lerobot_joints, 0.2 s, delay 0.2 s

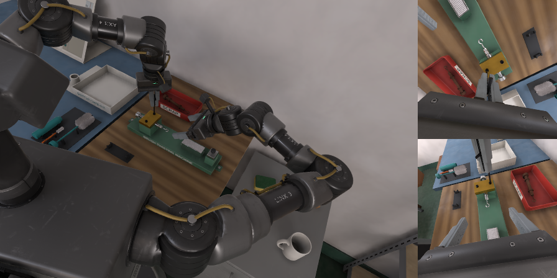R joints 79 55 -78 119 -46 5 -99, 506 -149 127, 21 74 -64, 96 -28 0, 93. L joints 113 -9 -116 69 -71 32 17, 565 -18 145, 0 0 -100, -49 87 0, 5. Torso joints 647. Base. Camera -79 -260 790, 64 2 -76, 21 -96 16
{"right_j1.pos": 78.9, "right_j2.pos": 54.5, "right_j3.pos": -78.1, "right_j4.pos": 119.4, "right_j5.pos": -46.4, "right_j6.pos": 4.6, "right_j7.pos": -99.4, "right_grip.pos": 84, "left_j1.pos": 113.5, "left_j2.pos": -8.8, "left_j3.pos": -115.6, "left_j4.pos": 68.9, "left_j5.pos": -70.6, "left_j6.pos": 32.2, "left_j7.pos": 17.4, "left_grip.pos": 4, "t1.pos": 647.4, "forward.pos": 0.0, "left.pos": 0.0, "turn_left.pos": 0.0}

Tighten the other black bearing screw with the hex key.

{"right_j1.pos": 78.7, "right_j2.pos": 54.5, "right_j3.pos": -78.2, "right_j4.pos": 119.4, "right_j5.pos": -46.3, "right_j6.pos": 4.5, "right_j7.pos": -99.5, "right_grip.pos": 84, "left_j1.pos": 112.4, "left_j2.pos": -9.4, "left_j3.pos": -114.5, "left_j4.pos": 66.4, "left_j5.pos": -72.5, "left_j6.pos": 31.4, "left_j7.pos": 72.9, "left_grip.pos": 0, "t1.pos": 648.4, "forward.pos": 0.0, "left.pos": 0.0, "turn_left.pos": 0.0}
